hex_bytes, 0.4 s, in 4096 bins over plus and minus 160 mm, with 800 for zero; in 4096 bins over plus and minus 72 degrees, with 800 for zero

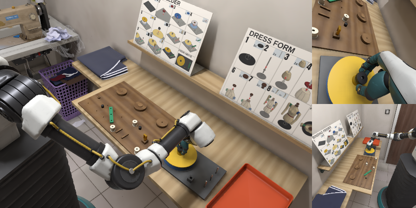R 174 841 679, 0 100 -1, -24 1 97, 27, tips 14 25 124, 24 68 127, 7 67 127, -10 40 66, -21 39 60. Base. Camera 919, 5 66 75, 100 -8 0

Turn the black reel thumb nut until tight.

80F80880B806804B5BE2F7FF81F8037FE7EE7F37F67E67F6800800800800800800800800800
